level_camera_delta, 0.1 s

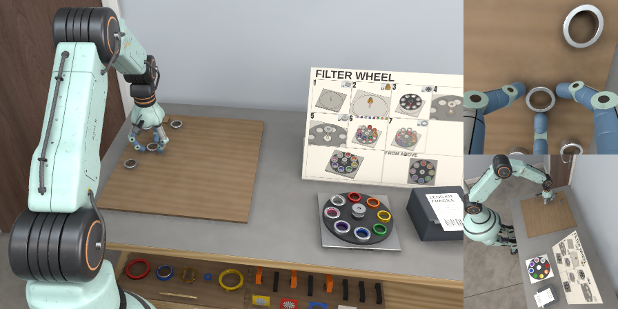R -253 806 1047, 0 100 -1, -78 1 63, 45, tips 0 -30 147, 26 16 146, -26 15 146. Base. Camera 829, -1 63 78, 100 2 0

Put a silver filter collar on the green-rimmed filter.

R500501499500500500492t500505500i497497501m503498501
